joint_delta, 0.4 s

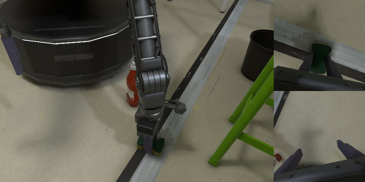R joints -24 43 -28 106 -2 35 4, 506 -178 295, 0 0 -100, 0 -100 0, 110. L joints -3 96 -28 50 6 34 55, 603 211 22, 5 8 -100, 82 -58 -1, 37. Torso joints 45. Camera 959 48 603, -71 21 -68, 24 97 5

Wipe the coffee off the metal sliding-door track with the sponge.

L501511500476501509505498
